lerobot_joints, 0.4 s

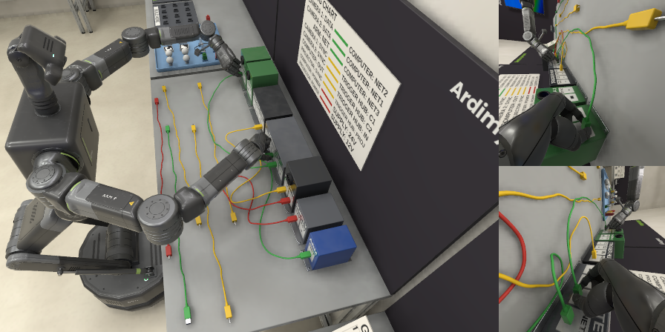R joints 100 37 -96 75 116 -37 -87, 674 -119 931, 68 6 -73, -13 99 -3, 2, tips 18 35 123, 16 59 126, 7 45 62, -10 43 56, -22 42 51. L joints 98 51 -93 47 141 -63 -129, 678 389 931, 70 -6 -72, 12 99 4, 2, tips 19 -36 123, 16 -60 125, 7 -45 63, -11 -43 56, -22 -42 51. Torso joints 214. Base. Camera 431 -820 1777, 15 61 -78, 97 -23 0
{"right_j1.pos": 100.2, "right_j2.pos": 36.7, "right_j3.pos": -96.1, "right_j4.pos": 74.8, "right_j5.pos": 115.7, "right_j6.pos": -37.3, "right_j7.pos": -86.7, "right_grip.pos": 2, "right_thumb_x.pos": 18.2, "right_thumb_y.pos": 35.4, "right_thumb_z.pos": 123.2, "right_index_x.pos": 15.6, "right_index_y.pos": 59.3, "right_index_z.pos": 125.6, "right_middle_x.pos": 6.6, "right_middle_y.pos": 44.8, "right_middle_z.pos": 62.4, "right_ring_x.pos": -10.4, "right_ring_y.pos": 42.8, "right_ring_z.pos": 56.2, "right_little_x.pos": -21.8, "right_little_y.pos": 41.5, "right_little_z.pos": 51.2, "left_j1.pos": 97.7, "left_j2.pos": 50.7, "left_j3.pos": -93.1, "left_j4.pos": 47.5, "left_j5.pos": 140.9, "left_j6.pos": -62.5, "left_j7.pos": -129.4, "left_grip.pos": 2, "left_thumb_x.pos": 18.7, "left_thumb_y.pos": -35.8, "left_thumb_z.pos": 123.4, "left_index_x.pos": 15.9, "left_index_y.pos": -59.7, "left_index_z.pos": 125.2, "left_middle_x.pos": 6.8, "left_middle_y.pos": -45.2, "left_middle_z.pos": 62.8, "left_ring_x.pos": -10.5, "left_ring_y.pos": -42.9, "left_ring_z.pos": 55.9, "left_little_x.pos": -22.0, "left_little_y.pos": -42.0, "left_little_z.pos": 51.1, "t1.pos": 213.8, "forward.pos": 0.0, "left.pos": 0.0, "turn_left.pos": 0.0}

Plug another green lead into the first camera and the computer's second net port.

{"right_j1.pos": 102.8, "right_j2.pos": 38.1, "right_j3.pos": -99.3, "right_j4.pos": 78.4, "right_j5.pos": 115.3, "right_j6.pos": -34.7, "right_j7.pos": -84.0, "right_grip.pos": 3, "right_thumb_x.pos": 18.2, "right_thumb_y.pos": 34.3, "right_thumb_z.pos": 123.3, "right_index_x.pos": 15.9, "right_index_y.pos": 60.4, "right_index_z.pos": 125.7, "right_middle_x.pos": 6.4, "right_middle_y.pos": 44.9, "right_middle_z.pos": 63.1, "right_ring_x.pos": -10.7, "right_ring_y.pos": 42.1, "right_ring_z.pos": 56.8, "right_little_x.pos": -22.0, "right_little_y.pos": 41.5, "right_little_z.pos": 51.7, "left_j1.pos": 98.6, "left_j2.pos": 54.1, "left_j3.pos": -93.2, "left_j4.pos": 53.7, "left_j5.pos": 139.7, "left_j6.pos": -60.0, "left_j7.pos": -127.2, "left_grip.pos": 3, "left_thumb_x.pos": 18.5, "left_thumb_y.pos": -34.4, "left_thumb_z.pos": 123.5, "left_index_x.pos": 15.7, "left_index_y.pos": -60.7, "left_index_z.pos": 125.3, "left_middle_x.pos": 6.8, "left_middle_y.pos": -45.3, "left_middle_z.pos": 62.8, "left_ring_x.pos": -10.7, "left_ring_y.pos": -43.1, "left_ring_z.pos": 55.7, "left_little_x.pos": -21.6, "left_little_y.pos": -42.0, "left_little_z.pos": 51.0, "t1.pos": 211.9, "forward.pos": 0.8, "left.pos": 0.1, "turn_left.pos": 0.0}
